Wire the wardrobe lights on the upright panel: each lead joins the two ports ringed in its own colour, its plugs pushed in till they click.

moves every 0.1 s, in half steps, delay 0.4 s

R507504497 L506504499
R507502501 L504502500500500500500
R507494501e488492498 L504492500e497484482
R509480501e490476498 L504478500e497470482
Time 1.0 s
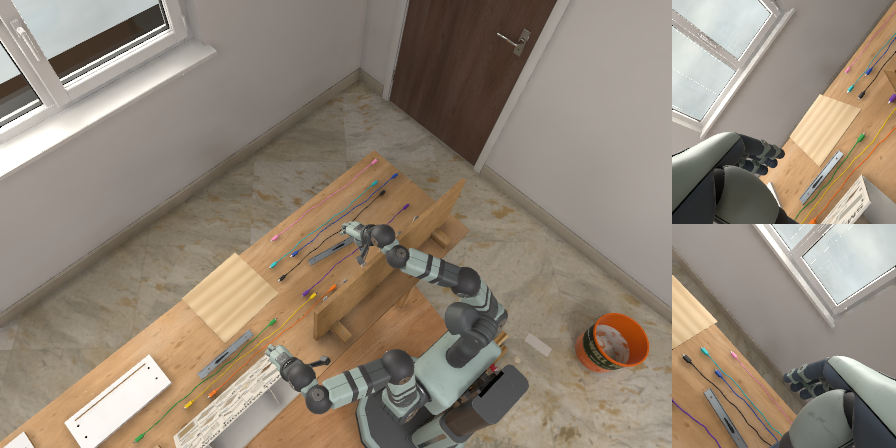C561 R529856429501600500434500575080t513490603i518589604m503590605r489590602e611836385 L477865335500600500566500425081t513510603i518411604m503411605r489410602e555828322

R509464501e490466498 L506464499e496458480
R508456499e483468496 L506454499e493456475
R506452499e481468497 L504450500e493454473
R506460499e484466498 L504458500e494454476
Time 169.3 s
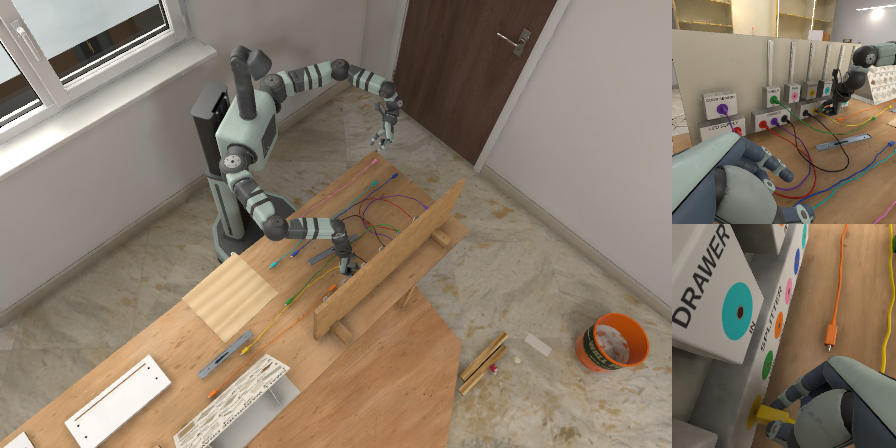C561 R543956444580557482441570459000t507532603i513549606m506538553r491536547e464886457 L563920578433561458447500585015t512480604i513441605m506464562r492466555e522879646

R503498501t502507498i501491497
R500500500t500499500i500501500
R498498501
R492490501t500499500
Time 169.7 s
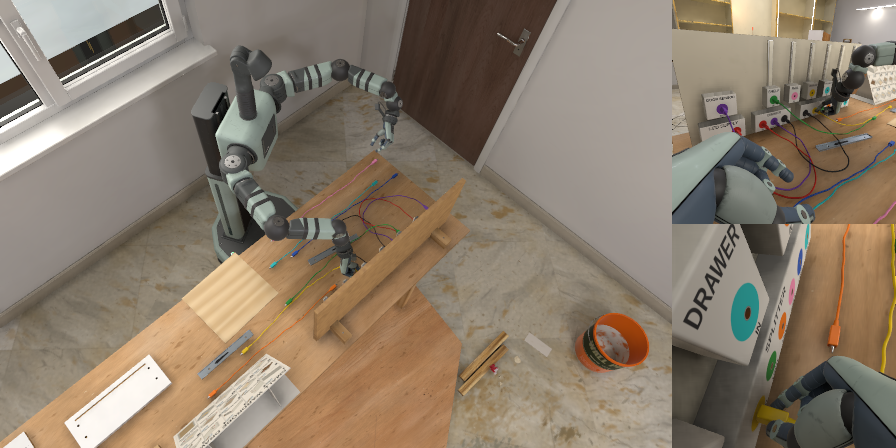C561 R543956443580557482441570459000t507532603i513550606m506538553r491536547e464886457 L563920578433561458447500585015t512480604i513441605m506464562r492466555e522879645

R485478504499498498500i500500499
R475464507497492497500t501497500i500502500
R468452512494482496500t502493500i500505499m500499502r500499502
R464448513490468491500t504491501i500507500m500498504r500498505e437490464
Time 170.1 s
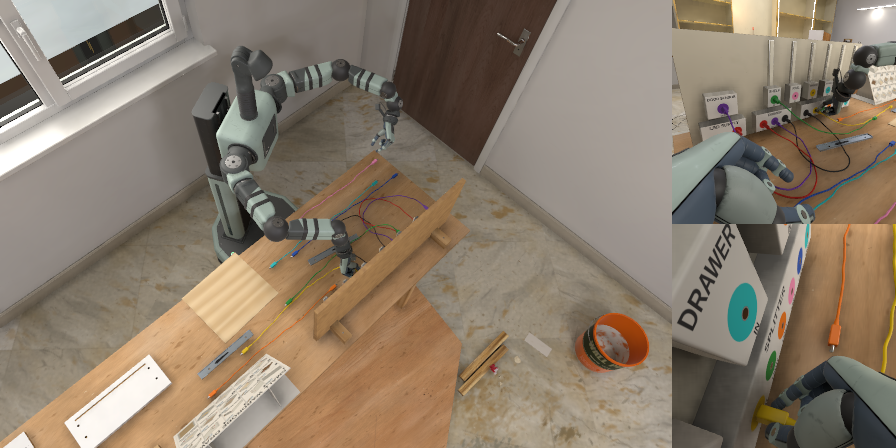C561 R543956443581556482442570459002t506530603i513552606m506538553r491536547e463885456 L564920578433561458447499585015t512480604i513441605m506464562r492466555e522879646

R467452514486456487500t504493501m500499506r500498505
R471458514483452486500t504496501i500502500m499499506r500498505
R474460515483450486500m499500505r500499504
R477462517483450486500
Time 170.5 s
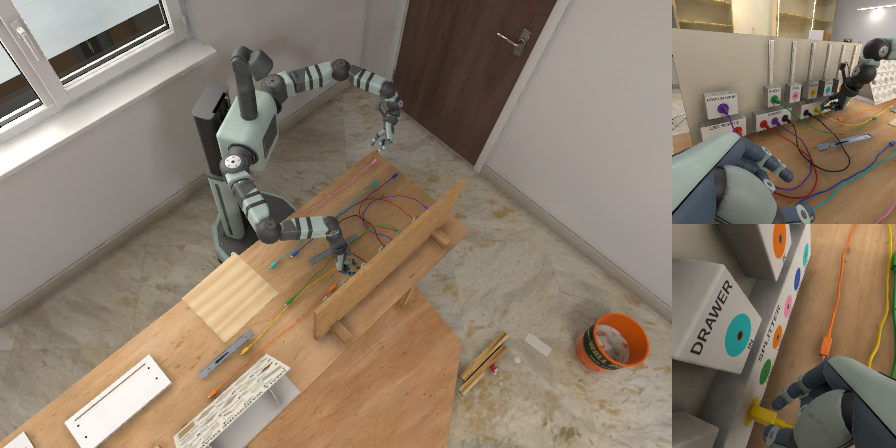C561 R538947446584553490450570449009t508525603i513557605m506537555r492535549e453882451 L564920578433561458447499585015t512480604i513441605m506464562r492466555e522879646

R479464518483448486500r500500502
R482466519483448486500m500501501
R484468518483450486500
R484470518482450484500
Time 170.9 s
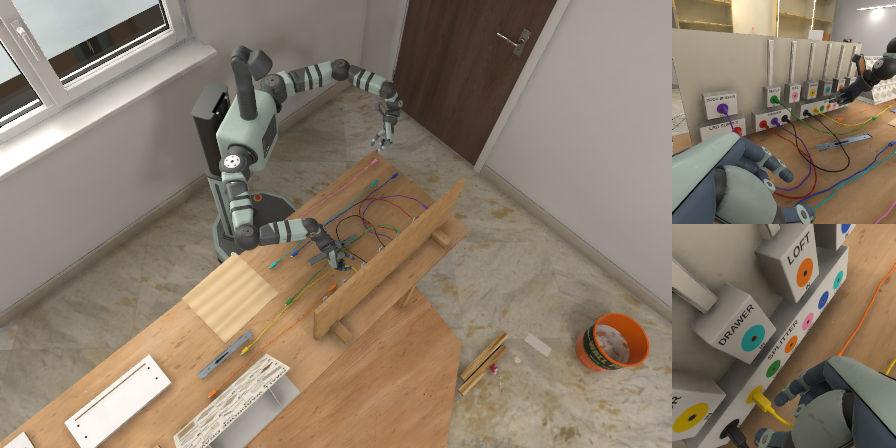C561 R532939449588544515479566428014t512521604i513559605m505536561r492534554e435882445 L563920578433561459447499585015t512480604i513441605m506464562r492466555e522879646

R486470517482448484500
R486472517483448486500
R486474519483448486500
R489476520483450486500
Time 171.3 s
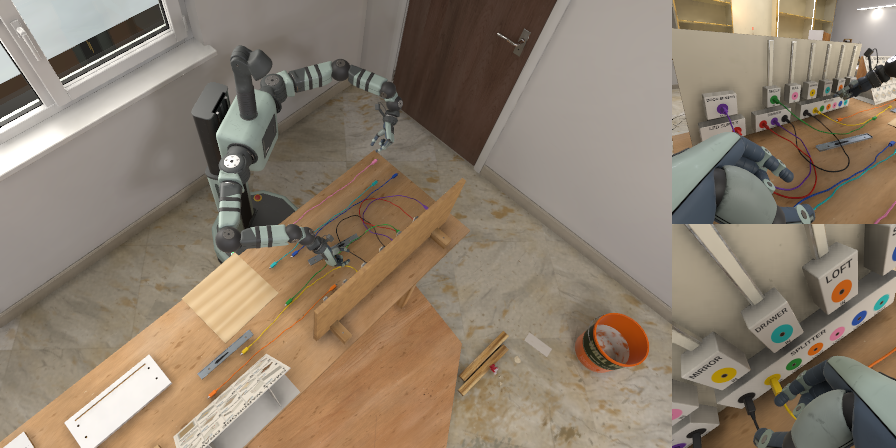C561 R529932454582539542514557419014t512521604i513559605m505537562r492534555e420883444 L563920578433561458447499585015t512480604i513441605m506464562r492466555e522879646

R491476519483450486500
R491476519483450486500
R491476519483450486500
R491478519482450484500
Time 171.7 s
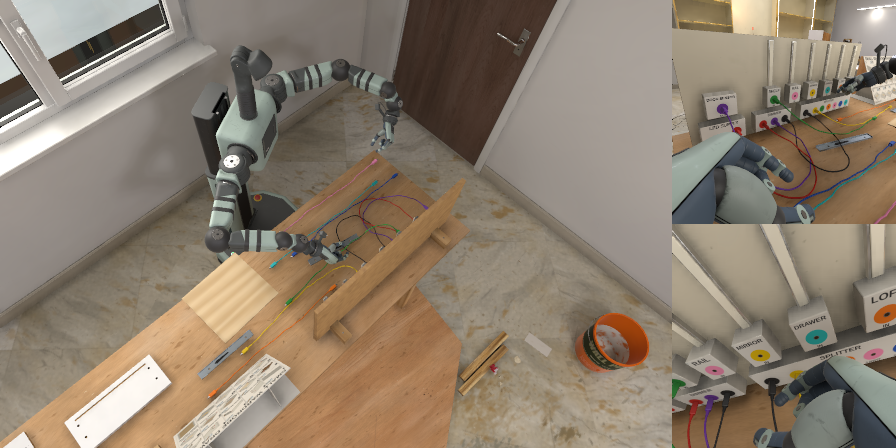C561 R526926458566537565549544425015t512521604i513559605m505537562r492534555e413884444 L563920578433561458447499585015t512480604i513441605m506464562r492466555e522879646

R491480519482450484500
R492484521483450486500
R494484522483450486500
R493486520483450486500e543496499
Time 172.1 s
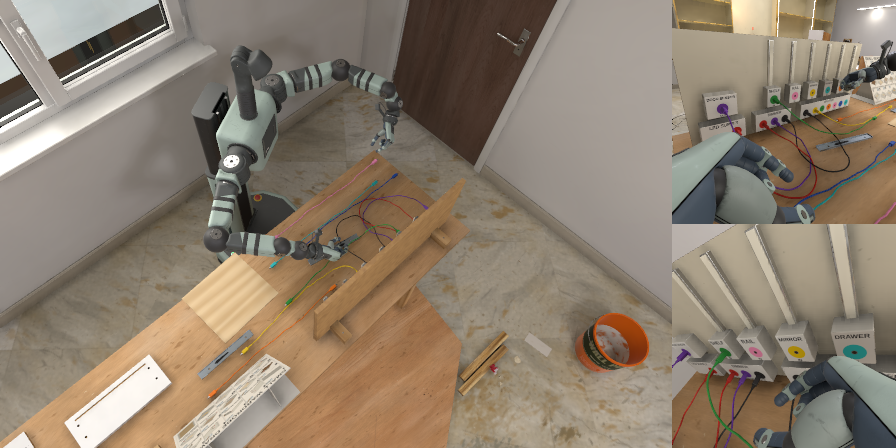C561 R524922462544540580577529443015t512521604i513559605m505537562r492534555e413883444 L563920578433561459447499585015t512480604i513441605m506464562r492466555e522879646

R493488520483450486500e548494501
R493492520481450486500e555494502
R495494519481450486500e562486502
R494504518483450486500e565478509
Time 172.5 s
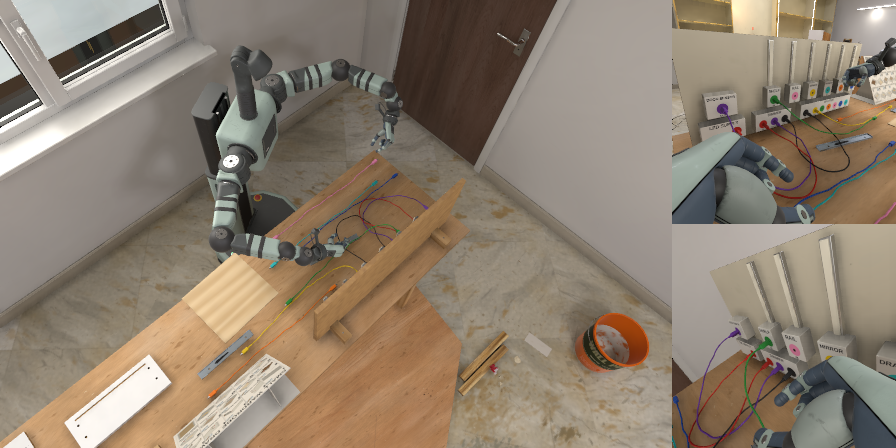C561 R522919466518547586595514472015t512521604i513559605m505537562r492534555e420882444 L564920578433561458447499585015t512480604i513441605m506464562r492466555e522879646

R496506517483452486500e567478508
R498504510490470491500e547486508
R498500505497488497500
hold
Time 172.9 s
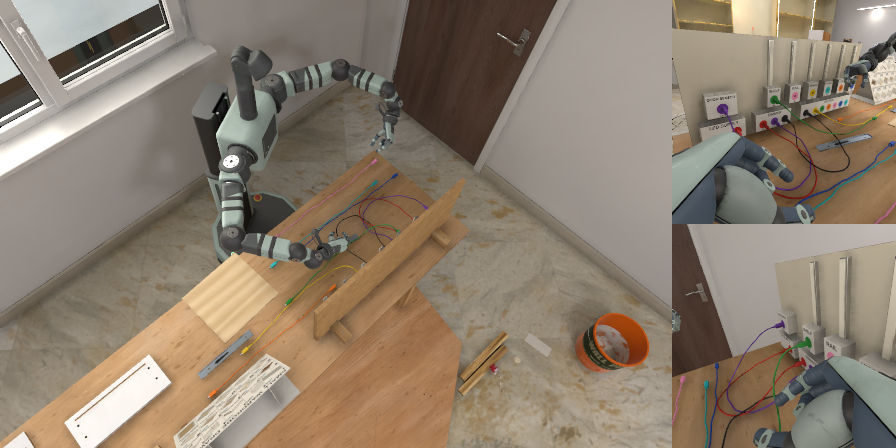C561 R520919470492557582600503507015t512521604i513559605m505537562r492534555e431879444 L563920578433561458447499585015t512480604i513441605m506464562r492466555e522879646

hold
hold
hold
hold
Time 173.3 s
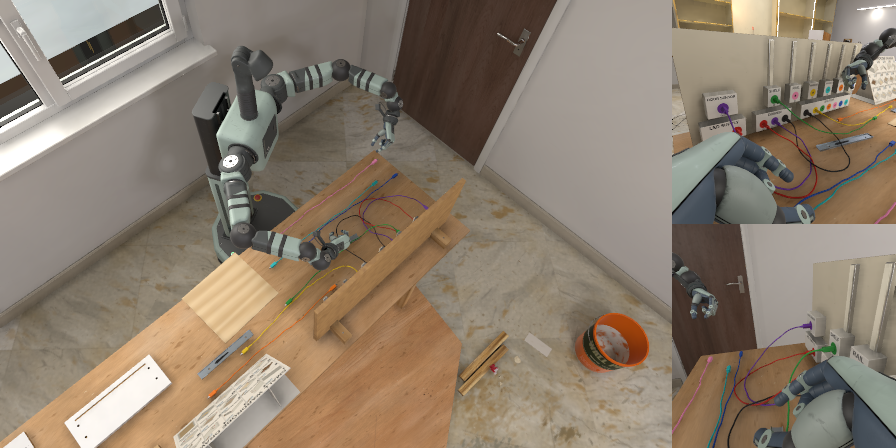C561 R520920471484561577598500521015t512521604i513559605m505537562r492534555e436877445 L564920578433561458447499585015t512480604i513441605m506464562r492466555e522879646

R500498504
hold
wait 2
B499498496
B497491485
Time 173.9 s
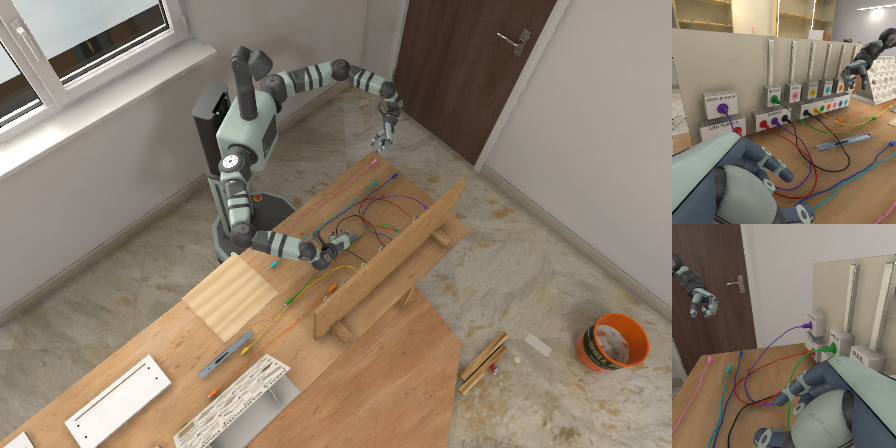C561 R520920471484562577598500521015t512521604i513559605m505537562r492534555e436877445 L564920578433561458447499585015t512480604i513441605m506464562r492466555e522879646

B493480468
B489470452
B486463439
B484459432
B483457430
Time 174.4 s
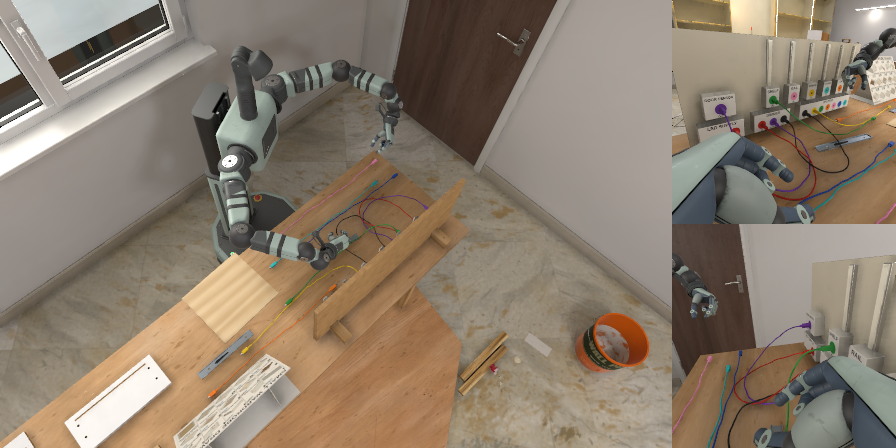C561 R517919468485562577598500518015t512521604i513559605m505537562r492534555e429877442 L563921573432561460449500586015t512480604i513441605m506464562r492466555e523879639

B484458431
R501498506 B486462437
B488469447
B491478462
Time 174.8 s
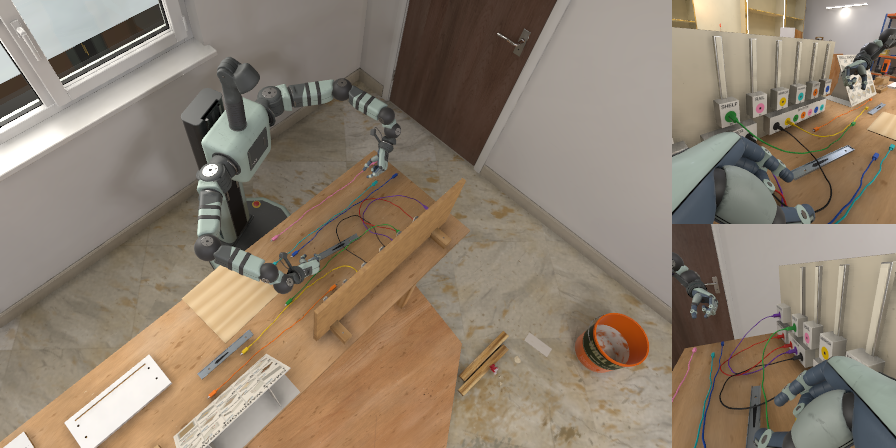C561 R484920438500561579600500500015t512521604i513559605m505537562r492534555e392877429 L549920533426561473466499594015t512480604i513441605m506464562r492466555e522879605

B495488479
B499494490
B501490485
B502480469
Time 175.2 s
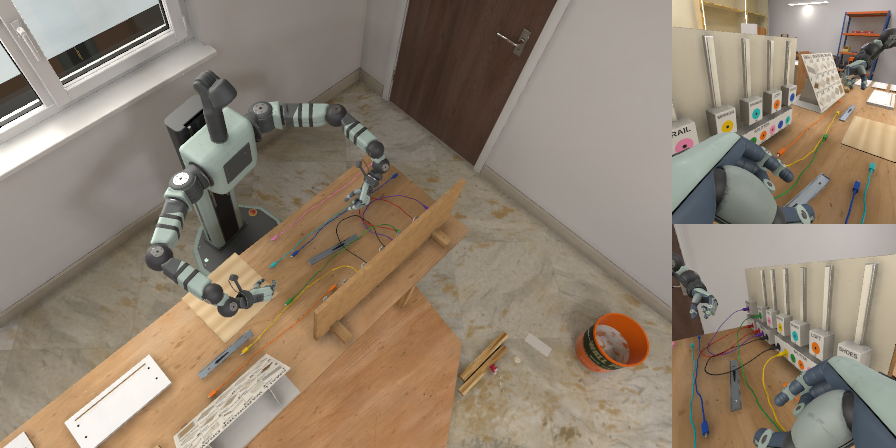C561 R449920416514561578599500483015t512521604i513559605m505537562r492534555e361877424 L529920499422562487482499598015t512480604i513441605m506464562r492466555e516879577

B502469452
B502460440
B502454432
B502453429
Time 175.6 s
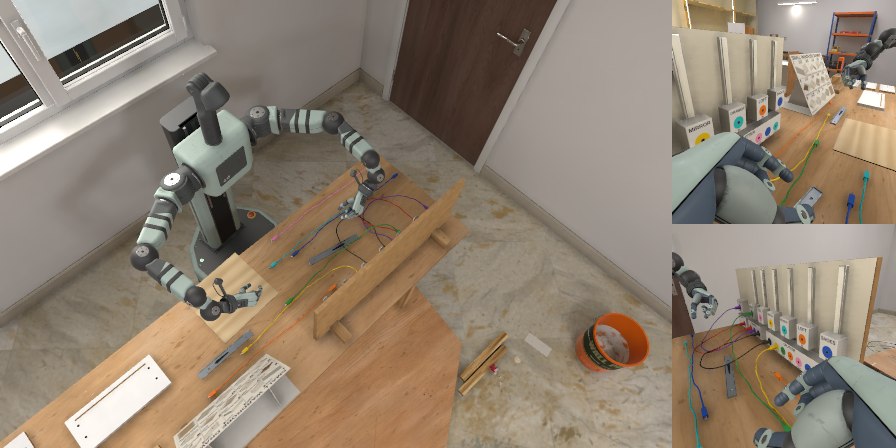C561 R442919413517562577598500478015t512521604i513559605m505537562r492534555e351877422 L526921492421561490487500599015t512480604i513441605m506464562r492466555e514879566

B501455430
B501460437
B501467448
B501476462
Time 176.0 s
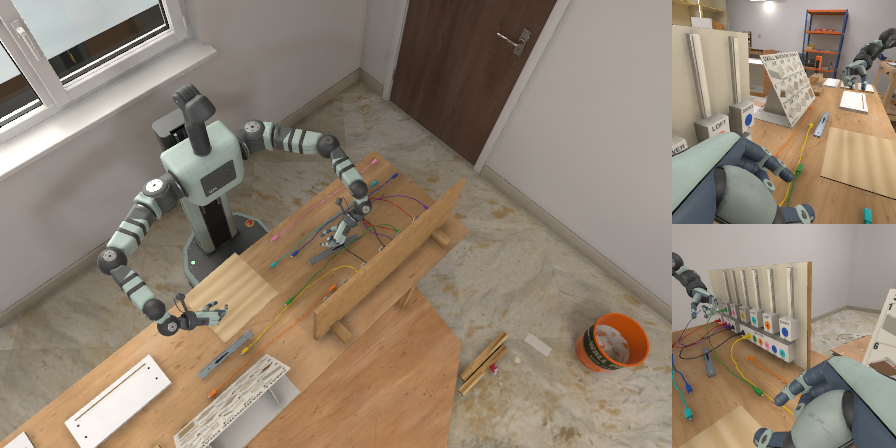C561 R404920392531561573592500461015t512521604i513559605m505537562r492534555e316877419 L501920454421562504505499600015t512480604i513441605m506464562r492466555e504879530

B501486479
hold
hold
hold
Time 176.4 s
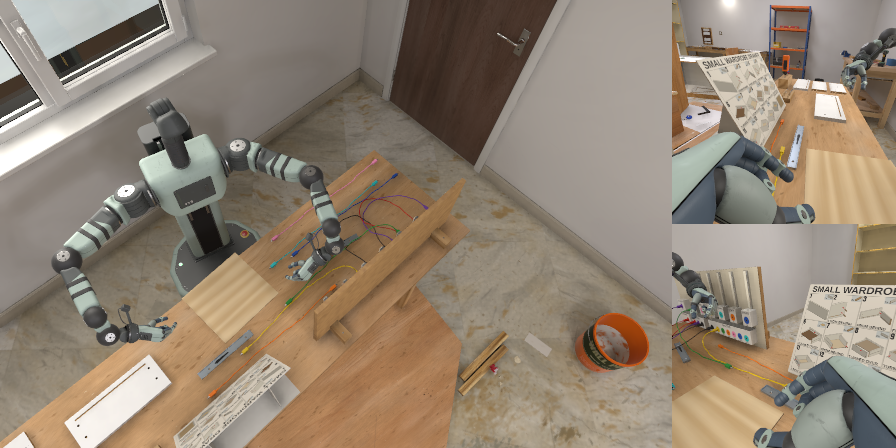C561 R364920380544561566583500445015t512521604i513559605m505537562r492534555e288877422 L470920424424562519523499597015t512480604i513441605m506464562r492466555e491879502

hold
hold
hold
hold
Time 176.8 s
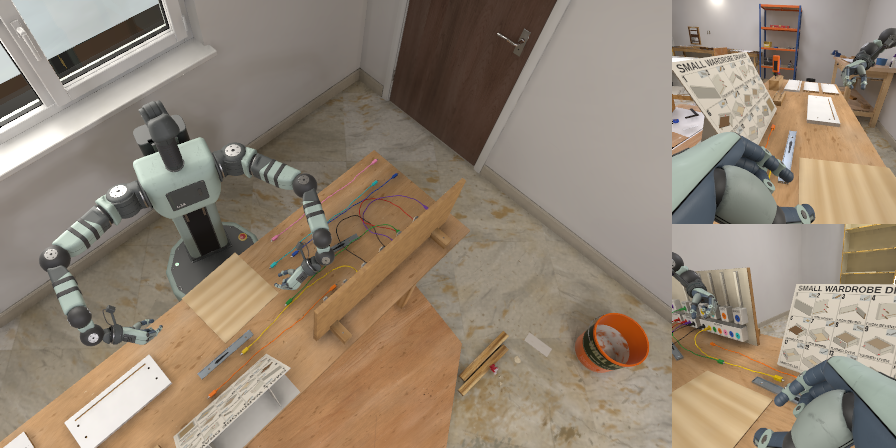C561 R363920380544562565583500444015t512521604i513559605m505537562r492534555e286877422 L470920423423561519524500597015t512480604i513441605m506464562r492466555e490879500

hold
hold
L483498481501486497500
L466498456500472496500
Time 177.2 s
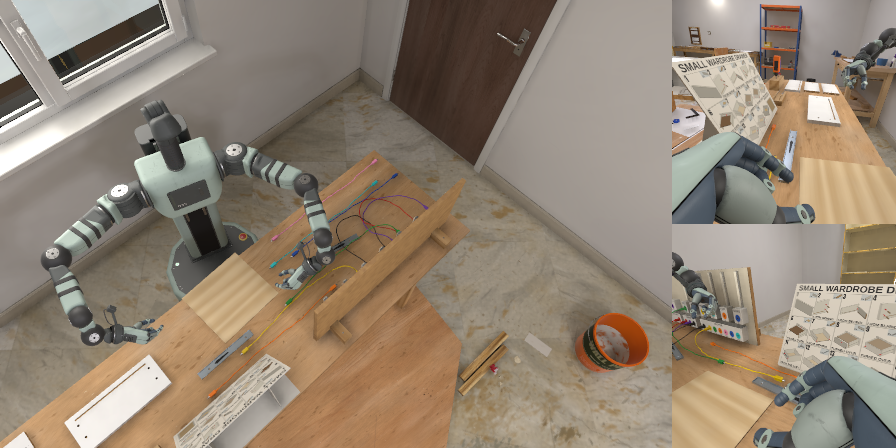C561 R362920379544561565583500444015t512521604i513559605m505537562r492534555e286877422 L469920422424561519524499597015t512480604i513441605m506464562r492466555e489879499

L454498437501460493500
L450500430501452491500
L448504429501448491500
L449510433501446491500
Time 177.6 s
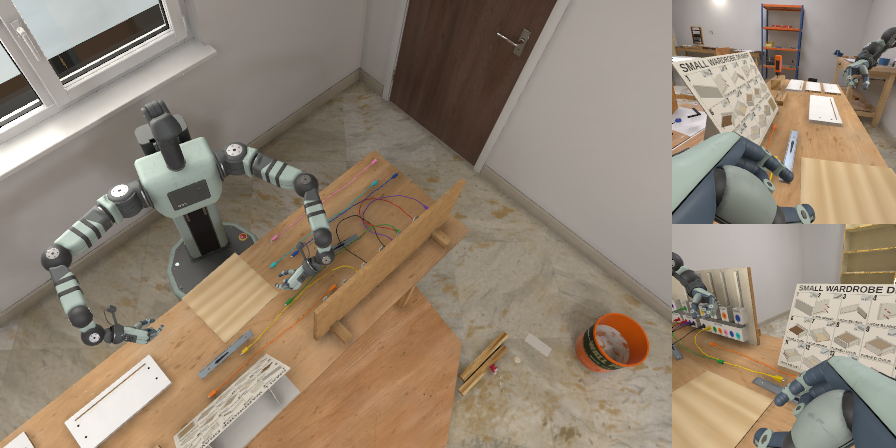C561 R363920379544562565583500444015t512521604i513559605m505537562r492534555e286877422 L467920419423562515518498598015t512480604i513441605m506464562r492466555e490882501

L452520434501446491500
L454530437501446491500e478528459
L455546441499446494500e471536452
L458564442499446494500e460540443
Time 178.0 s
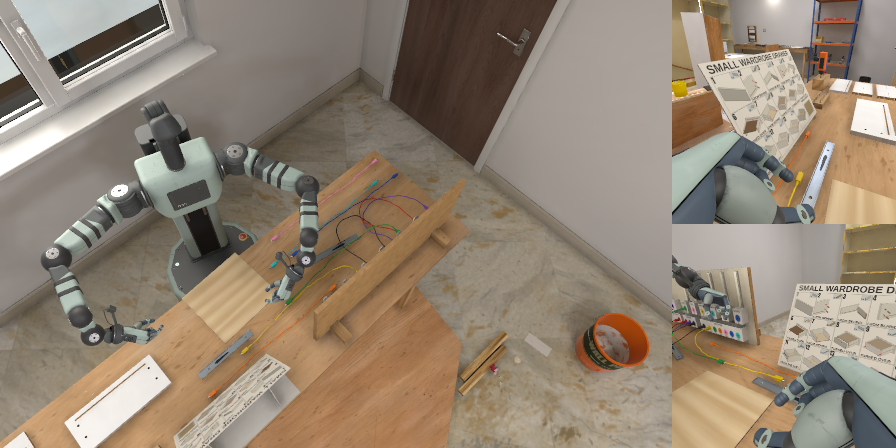C561 R363920379544562565583500444015t512521604i513559605m505537562r492534555e286877422 L457921403426567490484497599015t512480604i513441605m506464562r492466555e490888501

L463584450501450491500e453544442
L469598459501456491500e449552446
L479596472502466495500e455552461
L488584483500476496500
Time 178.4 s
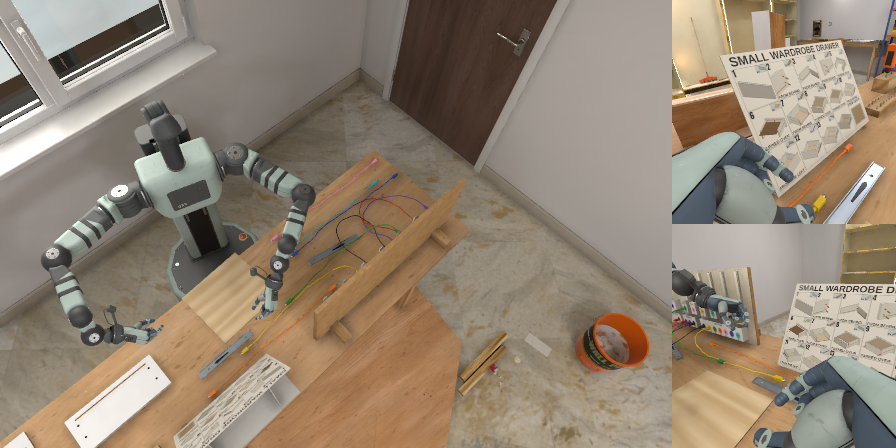C561 R363920379544561565583500444015t512521604i513559605m505537562r492534555e286877422 L448929389438571465448497585015t512480604i513441605m506464562r492466555e484894492

L494564492499484498500
L497542497499490498500
L500520500
hold
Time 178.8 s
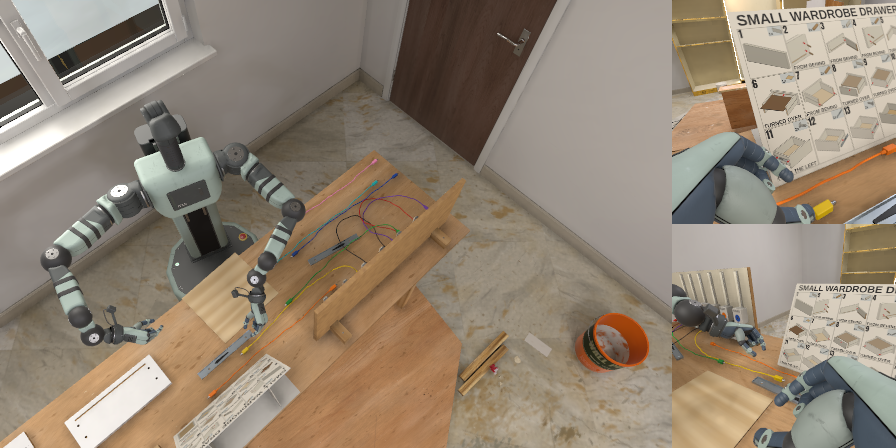C561 R362920379544561565583500444015t512521604i513559605m505537562r492534555e286878422 L443949380454574451426499567015t512480604i513441605m506464562r492466555e475904483

hold
hold
hold
hold
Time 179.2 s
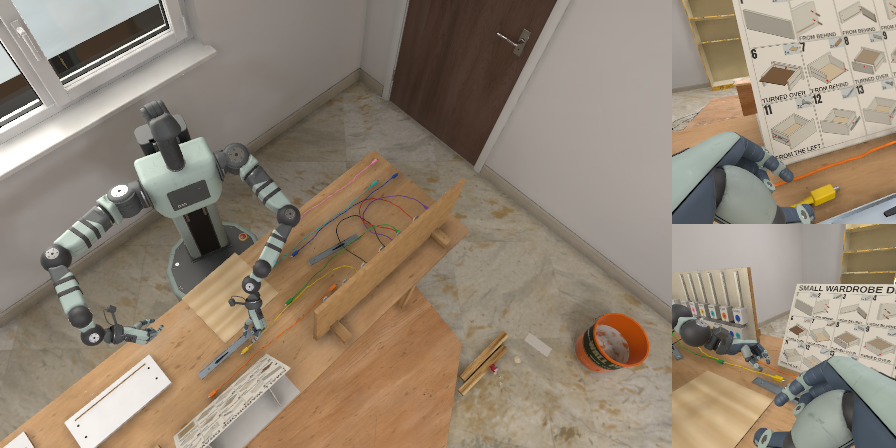C561 R363920379544561565583500444015t512521604i513559605m505537562r492534555e286877422 L442957379458574448422500563015t512480604i513441605m506464562r492466555e473907482

L502498504
hold
L502498504
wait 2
L496514485500504500500t500499500i500502500
L489532465500508500500t501494499i501506499r500500499
L488542466500508500500t500499500i499502500r500501500
L491538478500508500500t500497499i500503499r500500499
L495528489t500493498i500507498m500500499r500500499
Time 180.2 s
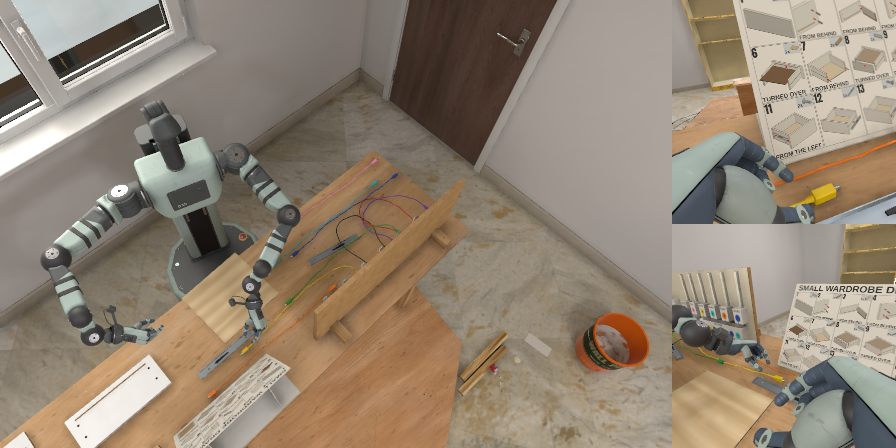C561 R363920379544561565583500444015t512521604i513559605m505537562r492534555e286877422 L443957379458575448422500563015t512480604i513441605m506464562r492466555e472907481

L498518496498502501500t500499500i500502500m499500501r500500501
L498508501t500498501i500502501r500500501
L499502503i500500501
Lt500498501i500503501
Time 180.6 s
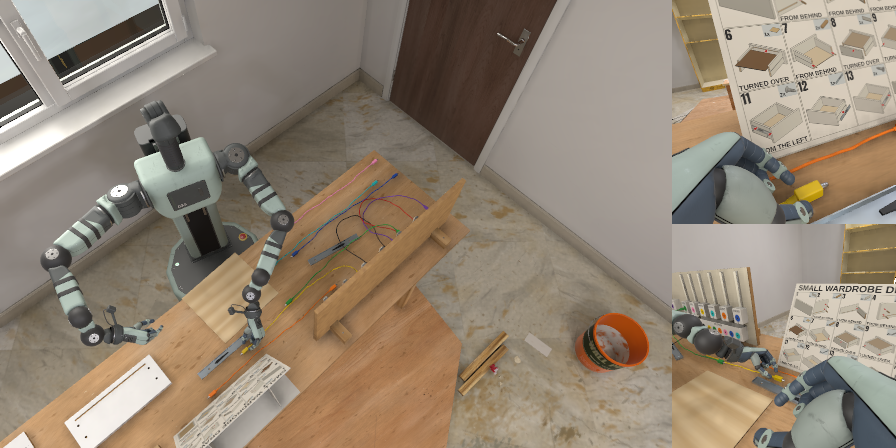C561 R362920379544561565583500444015t512521604i513559605m505537562r492534555e286877422 L440966372455575451427500568010t513476604i513445605m506464562r492466555e466909477

Lt500496500i500505500
Lt500495500i500505500
L502496504t500496500
L502484504t500493498i501508498m500500499r500500499
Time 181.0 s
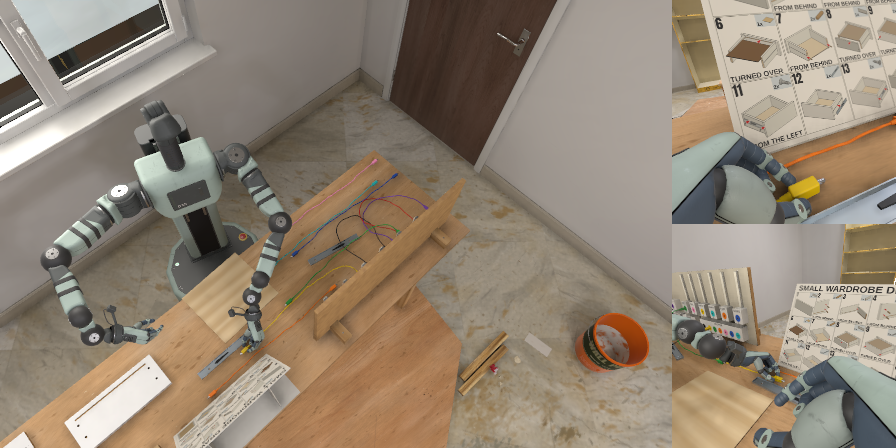C561 R363920379544561565583500444015t512521604i513559605m505537562r492534555e286877422 L440968372455574451427500568006t513474604i513448605m505464563r492466556e465910476

L505468507t501487495i502514494m501500497r500500497
L511444515t502483493i503518492e524478509
L521426524m500500497e537470519
L540416544t502482493i503517493m500500497r500500498e553466536
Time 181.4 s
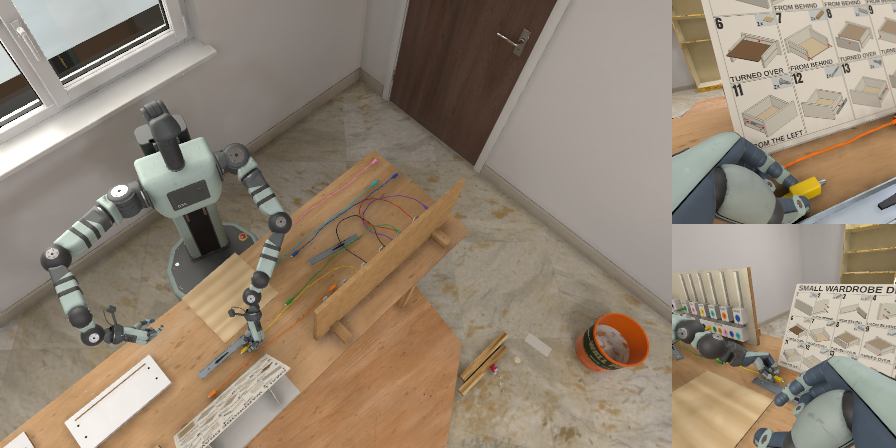C561 R363920379544561565583500444015t512521604i513559605m505537562r492534555e286878422 L440967372455574451427500568003t513472605i513450606m505464563r492466556e466910477

L559414562r500500498e565462555
L574422577m500500497r500500498e567464569
L581436583e565464581
L585450586501498502500m500500497r500500498e557472587
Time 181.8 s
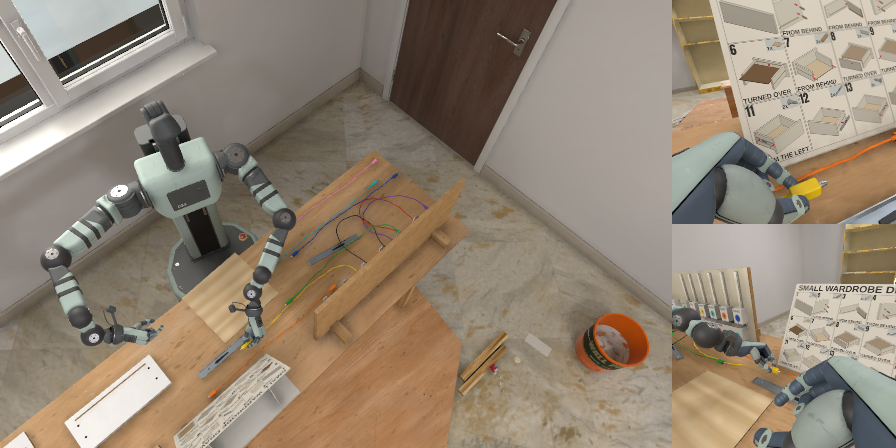C561 R363920379544561565583500444015t512521604i513559605m505537562r492534555e286878422 L443955375455574451427500568001t512471604i513452605m505463559r492466553e474904481

L587460587502492504500e547478589
L591466590503482512500e539480592
L592472589502470519500t503483494m500500498r500499498e530482590
L592478589502462521500e525484589
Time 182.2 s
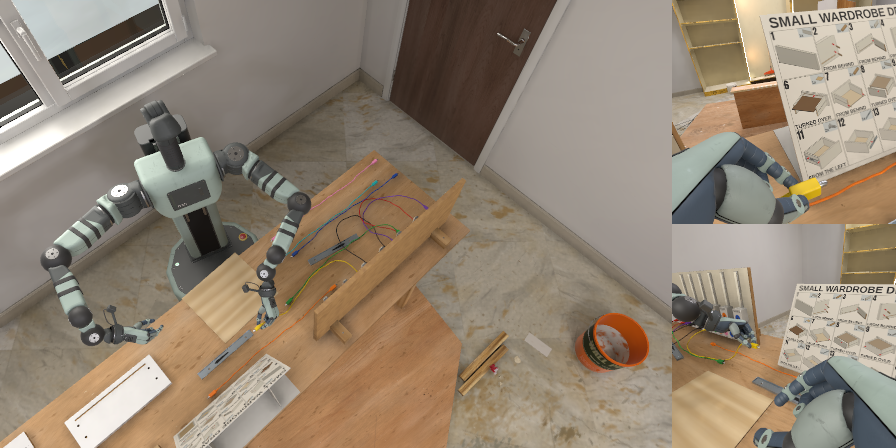C561 R363920379544561565583500444015t512521604i513559605m505537562r492534555e286877422 L458940391455574450426500568001t512471604i513452605m505463556r492466551e488897498

L593484591503458523500
L592488589502454525500
L593490586503452527500m500499499r500499499
L592492582504452529500
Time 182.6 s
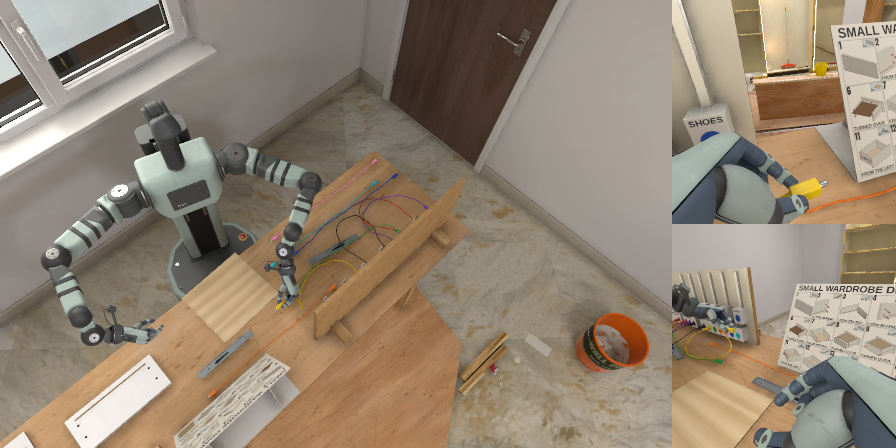C561 R363920379544561565583500444015t512521604i513559605m505537562r492534555e286877422 L477933409456570444417492555001t512471604i514452605m505463554r492466549e495893518

L589494580502450530500
L585498577503450527500
L584500573503450527500
L583502567503450527500
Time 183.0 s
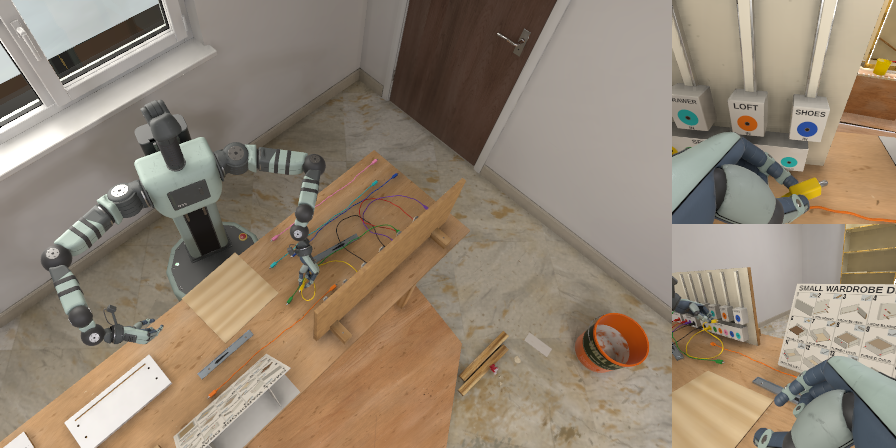C561 R363920379544561565583500444015t512521604i513559605m505537562r492534555e286878422 L497930427465564431406475524001t512471604i514452605m506463553r492465547e496888534

L580504559503450527500
L578504556503450527500e500502500
L577504552503450527500
L575506544503452527500
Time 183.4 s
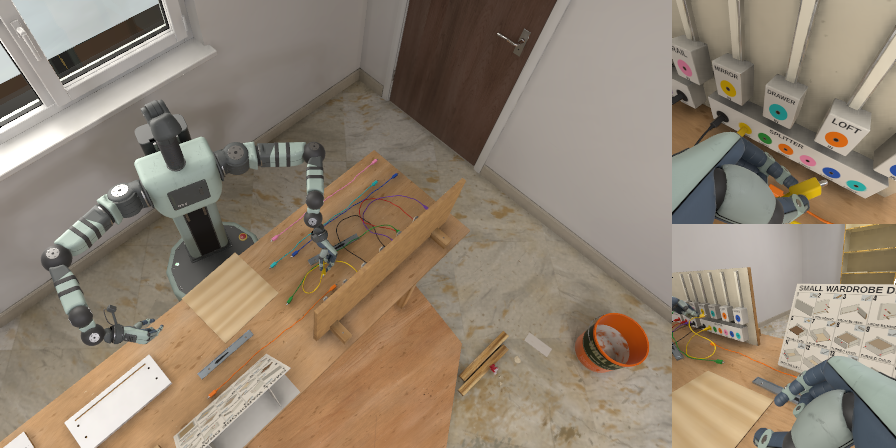C561 R363920379544562565583500444015t512521604i513559605m505537562r492534555e286878422 L515930443479559422411456491001t513471604i514452605m506462553r492464547e496886543

L573506534503452527500
L568510521502454525500
L558510508501460522500
L542508497501474513500
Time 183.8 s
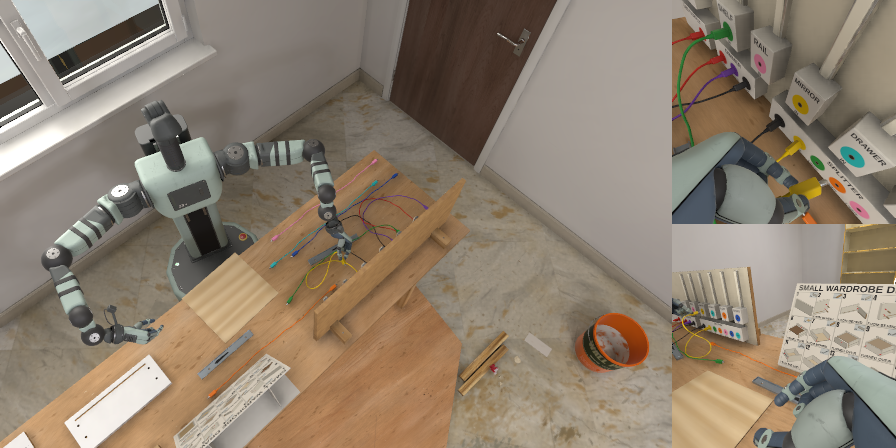C561 R363920379544562565583500444015t512521604i513559605m505537562r492534555e286878422 L532931454497558418431440461001t513471604i513452605m506462553r492464547e496885542

L527504493
L511500495500498500500
hold
hold
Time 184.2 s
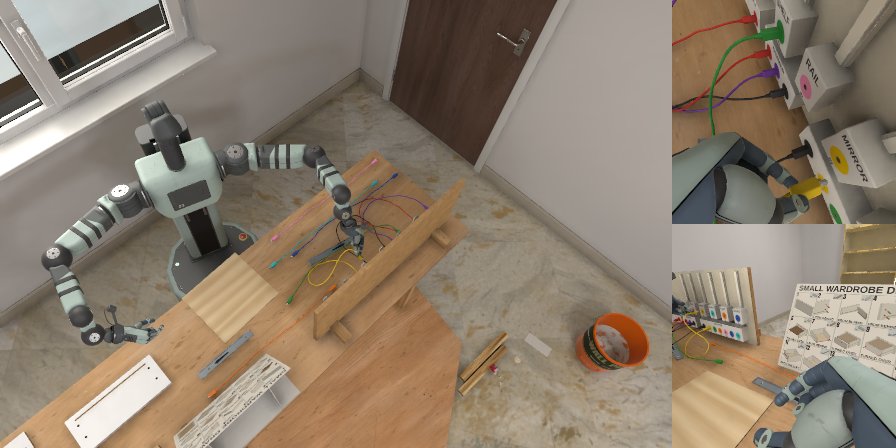C561 R363920379544562565583500444015t512521604i513559605m505537562r492534555e286878422 L546934458511559420457430443001t513471604i513452605m506462553r492464547e497885533

L498500501
hold
L497502499503500501500
L497504497503498503500
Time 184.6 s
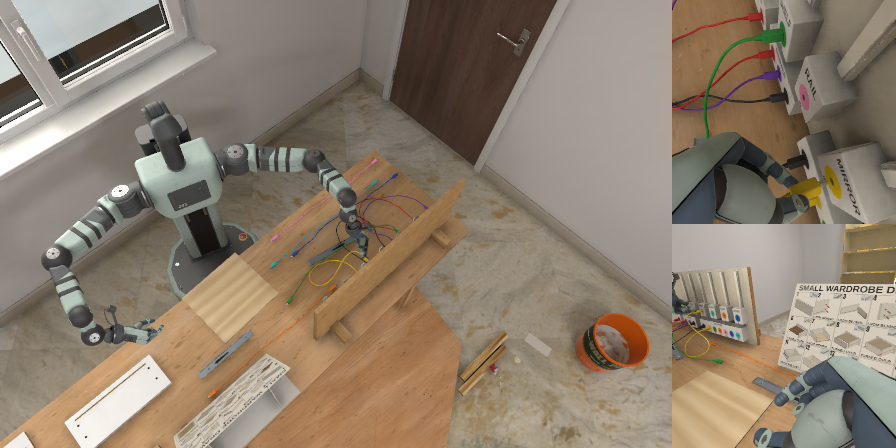C561 R363920379544562565583500444015t512521604i513559605m505537562r492534555e286878422 L549934457513559420459430442001t513471604i513452605m506462553r492464547e497885531

L500502496t504482493r500499500
L503500497
L503498497
L504498498
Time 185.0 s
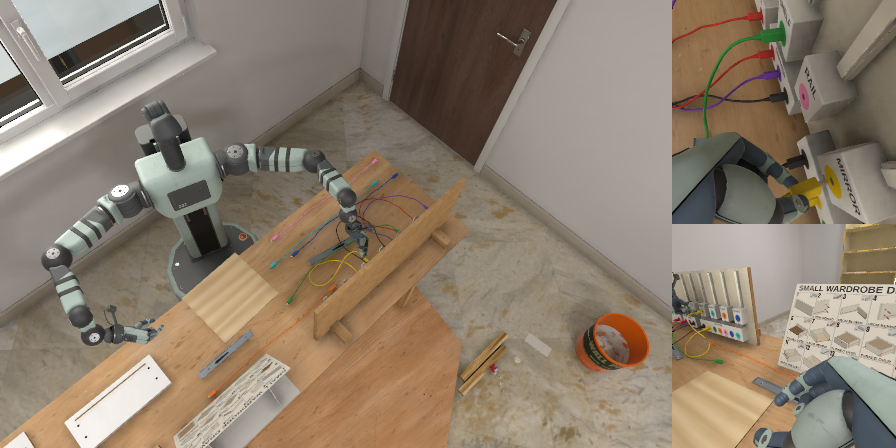C561 R363920379544562565583500444015t512521604i513559605m505537562r492534555e286878422 L549935456512560421459430441001t513471604i513452605m506462553r492464547e497885529

L502498499
hold
hold
hold
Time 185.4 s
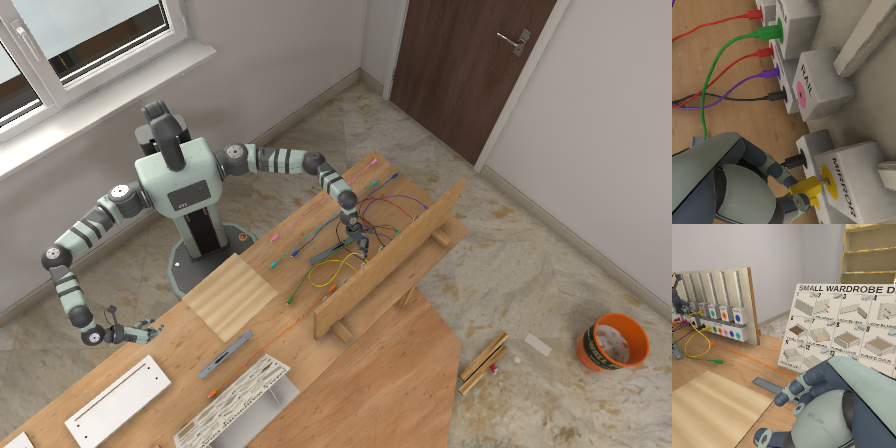C561 R363920379544562565583500444015t512521604i513559605m505537562r492534555e286878422 L549935455512560421461430440001t514471604i513451605m506462553r492463547e497884527

L496498502497504499500
L495498504497506497500
L495498504497504497500t501483494
L499498503
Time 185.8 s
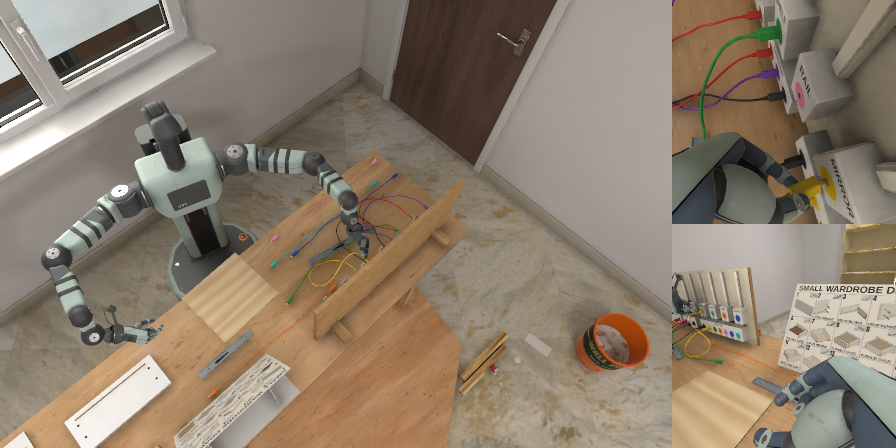C561 R363920379544562565583500444015t512521604i513559605m505537562r492534555e286878422 L550935455512561421461430440001t514471604i513451605m506462553r492463547e497884527

L500498500
L501498497
hold
hold
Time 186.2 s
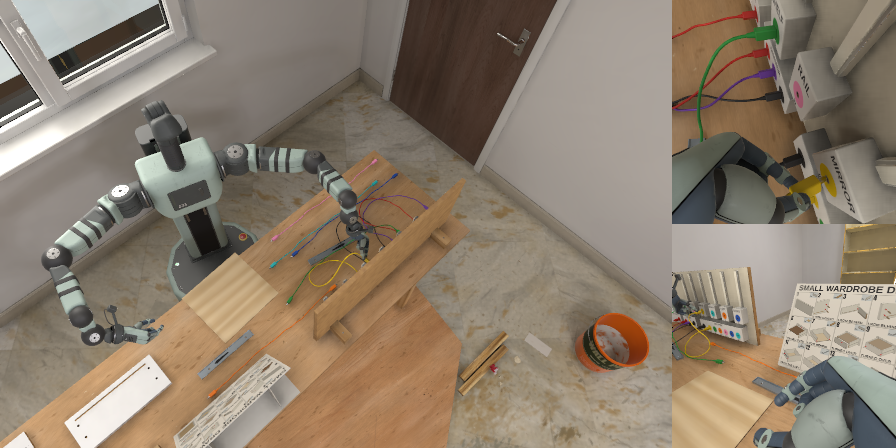C561 R363920379544562565583500444015t512521604i513559605m505537562r492534555e286878422 L549935455511559420458430443001t514471604i513451605m506462553r492463547e497885530

L500500500
hold
Lt502480492i504520491
L502500499499504498500t502478491i504522490
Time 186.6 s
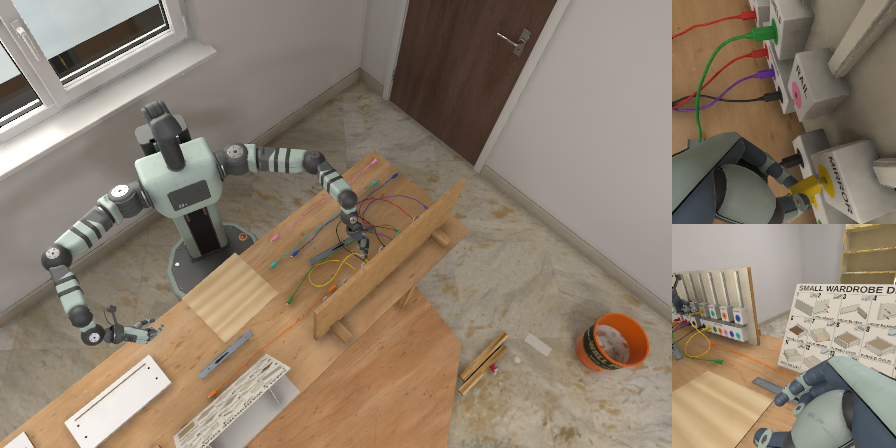C561 R363920379544562565583500444015t512521604i513559605m505537562r492534555e286878422 L550935455511559420458430443001t514471604i513451605m506462553r492463547e497885529

L504500498497506499500
L505498496497506499500
L506498493t503478490
L507498491
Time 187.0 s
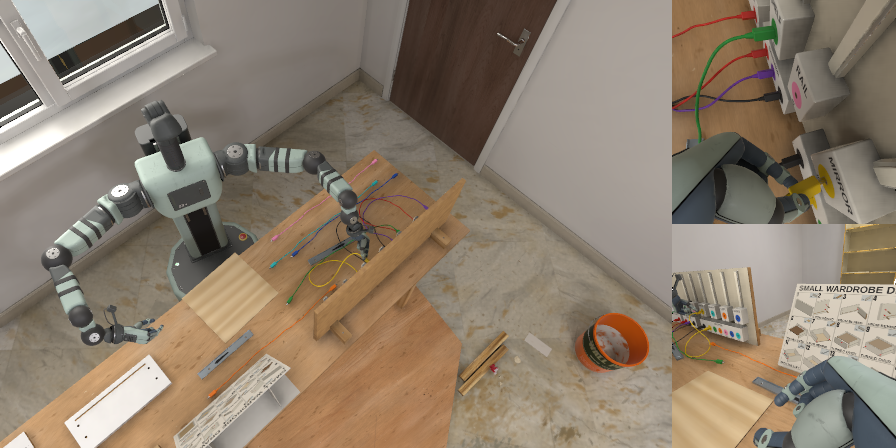C561 R363920379544562565583500444015t512521604i513559605m505537562r492534555e286878422 L550935455511559420457430443001t513471604i513451605m506462553r492463547e497885529

L506500489
hold
hold
hold
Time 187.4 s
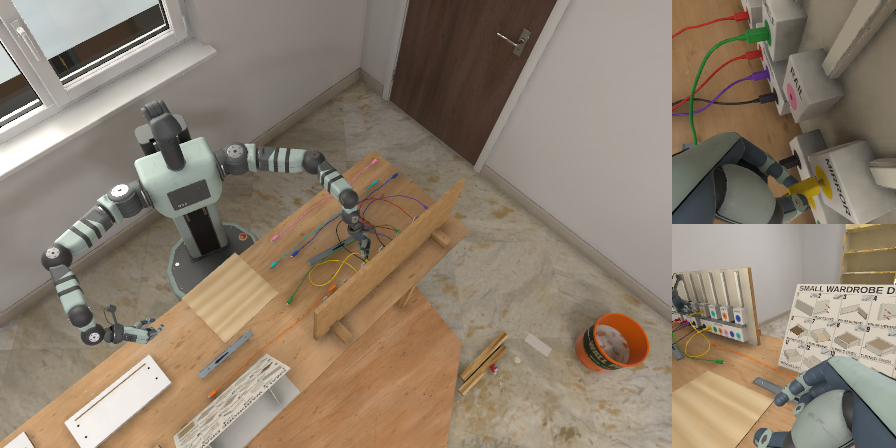C561 R363920380544562565583500444015t512521604i513559605m505537562r492534555e286878422 L551935455509558419455430445000t512470604i513451606m506462553r492463547e497885528

Lt506480492i505524489
L502496490t507474487i506531483
L503494488t507472486i507532482
L504494483
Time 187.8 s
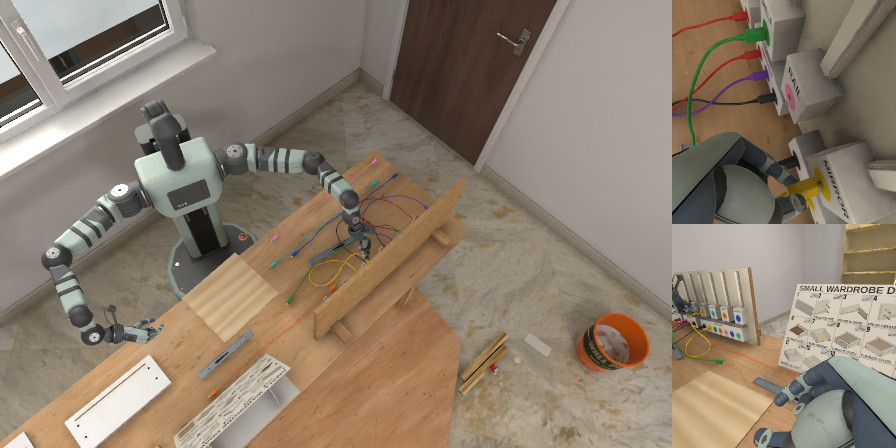C561 R363920380544562565583500444015t512521604i513559605m505537562r492534555e286878421 L551935455509558419456430444000t511469603i513450606m506462553r492463547e497885528

L505494481
L505494476
L507492475
L505494476t507472486
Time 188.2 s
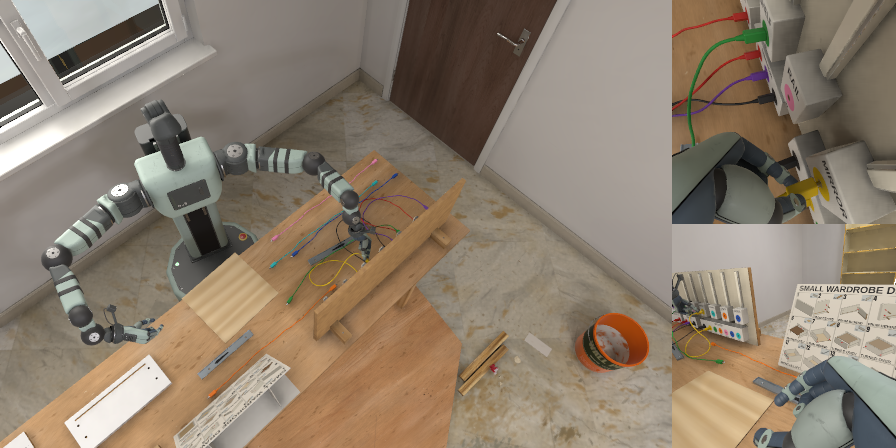C561 R363920380544562565583500444015t512521604i513559605m505537562r492534555e286878421 L551935454509559420456430444000t511469603i513450606m506462553r492463547e496885527

L503494481
hold
hold
hold
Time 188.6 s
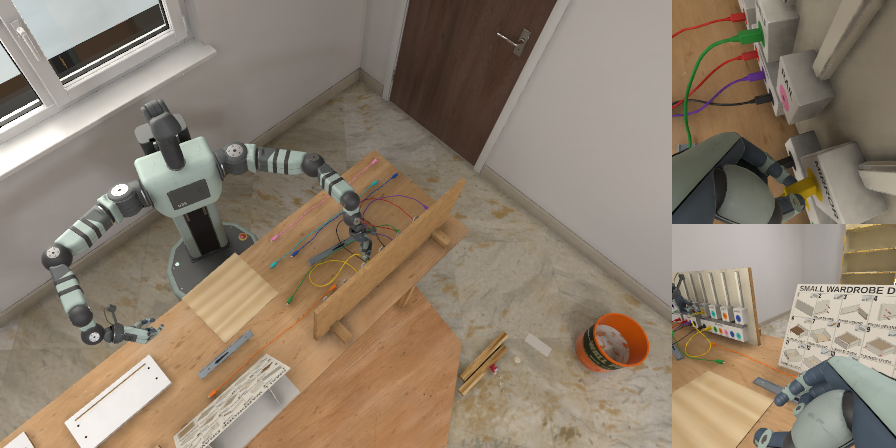C561 R363920380544562565583500444015t512521604i513559605m505537562r492534555e286878421 L552935453509559420456430444000t510468603i513450606m506462553r492463547e496884524

L500496489t503485494i503518493
L501498497t500501500i500501500
L503498501i500499500
L501496506
L497488512t501501500i500500499
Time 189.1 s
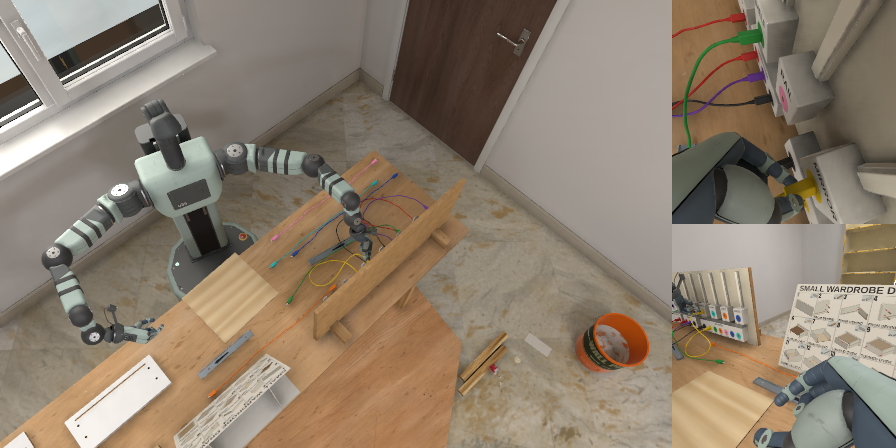C561 R363920380544562565583500444015t512521604i513559605m505537562r492534555e286878421 L552935453509559420456430444000t509468603i513450606m506462553r492463547e496884525

L491476519499502498500
L476464519499510494500t501505500i500497499m500500501
L454460515501520487500t502509501i500494499m500500502r500501504
L434468502501532478500i500494500m500501506
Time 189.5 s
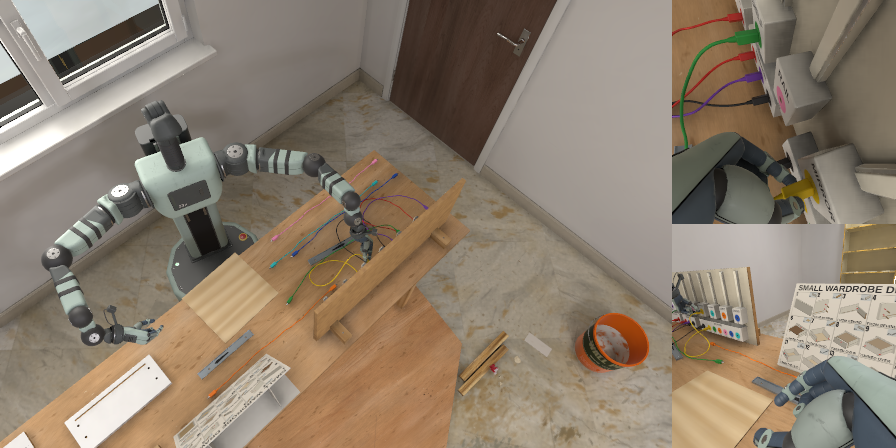C561 R363920379544561565583500444015t512521604i513559605m505537562r492534555e286878422 L552935453509558419455430445003t509470603i513447606m506462553r492463547e497884527

L417480490501542471500t502506501m500501504r500501504
L408494478502546469500t502503500m500500505r500501504
L406502473502548469500i500501500m500500505r500501504
L403510467501548471500t501501500
